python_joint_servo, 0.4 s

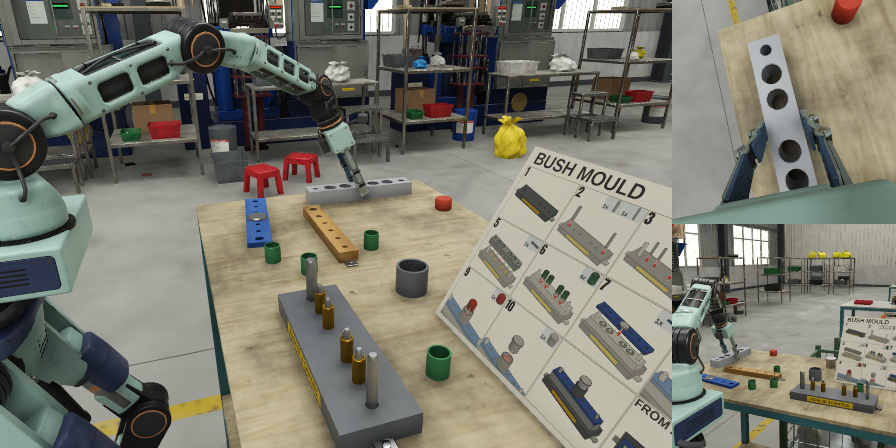R joints -23 64 10 51 -28 47 -137, 739 307 37, 40 -1 -91, -2 -100 0, 53. Torso joints 353. Base. Camera 289 -852 431, 29 88 -38, 95 -32 -1
arm.servo_j([-0.406, 1.113, 0.176, 0.889, -0.484, 0.821, -2.388])
arm.gripper.move(0.053)
torso.move(0.353)
base.move(0.000, 0.000, 0.000)

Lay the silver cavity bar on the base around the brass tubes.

arm.servo_j([-0.483, 0.981, -0.013, 1.051, -0.408, 0.867, -2.023])
arm.gripper.move(0.040)
